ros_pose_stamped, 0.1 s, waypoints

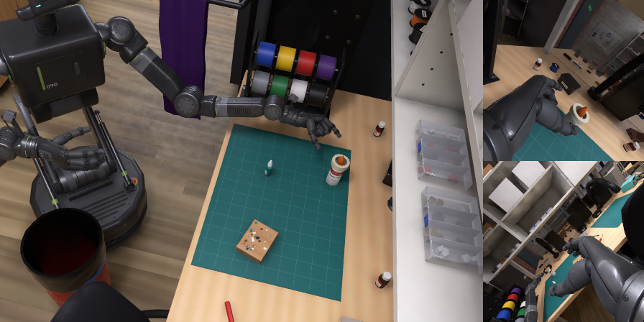R 483 -35 1089, 3 100 -4, 100 -3 9, 88, tips 15 -5 124, 21 98 125, 4 98 125, -12 99 122, -28 99 105. L 681 704 897, 94 6 -34, 7 -100 0, 60, tips 15 4 124, 15 -98 125, 6 -43 74, -10 -40 66, -21 -39 60. Camera 1301 -210 2030, -47 41 -78, 54 83 11
right_pose: {position: {x: 0.4835, y: -0.0353, z: 1.0885}, orientation: {x: -0.496, y: -0.526, z: -0.517, w: 0.459}}
right_gripper: {position: 0.0879}
right_thumb: {thumb_x: 0.0150, thumb_y: -0.0047, thumb_z: 0.1242}
right_index: {index_x: 0.0210, index_y: 0.0983, index_z: 0.1255}
right_middle: {middle_x: 0.0040, middle_y: 0.0982, middle_z: 0.1253}
right_ring: {ring_x: -0.0124, ring_y: 0.0987, ring_z: 0.1217}
right_little: {little_x: -0.0282, little_y: 0.0991, little_z: 0.1051}
left_pose: {position: {x: 0.6808, y: 0.7041, z: 0.8966}, orientation: {x: -0.817, y: -0.028, z: -0.576, w: 0.020}}
left_gripper: {position: 0.0601}
left_thumb: {thumb_x: 0.0153, thumb_y: 0.0043, thumb_z: 0.1243}
left_index: {index_x: 0.0147, index_y: -0.0981, index_z: 0.1254}
left_middle: {middle_x: 0.0059, middle_y: -0.0434, middle_z: 0.0745}
left_ring: {ring_x: -0.0099, ring_y: -0.0403, ring_z: 0.0663}
left_little: {little_x: -0.0214, little_y: -0.0391, little_z: 0.0600}

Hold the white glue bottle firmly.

right_pose: {position: {x: 0.4839, y: -0.0357, z: 1.0887}, orientation: {x: -0.496, y: -0.524, z: -0.521, w: 0.455}}
right_gripper: {position: 0.0875}
right_thumb: {thumb_x: 0.0152, thumb_y: -0.0049, thumb_z: 0.1241}
right_index: {index_x: 0.0210, index_y: 0.0981, index_z: 0.1249}
right_middle: {middle_x: 0.0040, middle_y: 0.0978, middle_z: 0.1253}
right_ring: {ring_x: -0.0125, ring_y: 0.0985, ring_z: 0.1217}
right_little: {little_x: -0.0282, little_y: 0.0991, little_z: 0.1055}
left_pose: {position: {x: 0.6809, y: 0.7040, z: 0.8716}, orientation: {x: -0.812, y: -0.033, z: -0.582, w: 0.021}}
left_gripper: {position: 0.0600}
left_index: {index_x: 0.0146, index_y: -0.0983, index_z: 0.1254}
left_middle: {middle_x: 0.0059, middle_y: -0.0434, middle_z: 0.0750}
left_ring: {ring_x: -0.0108, ring_y: -0.0404, ring_z: 0.0663}
left_little: {little_x: -0.0210, little_y: -0.0393, little_z: 0.0586}
